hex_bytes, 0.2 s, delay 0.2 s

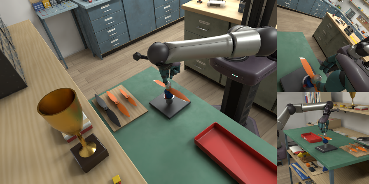R 48 547 671, 0 100 0, 41 0 91, 30, tips 15 26 124, 23 72 125, 6 71 125, -10 40 66, -21 39 59. Camera 711, -10 67 74, 99 15 0

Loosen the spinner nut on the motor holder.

7F780684C800800800C187F87E28048007DD80D8007E280A800800800800800800
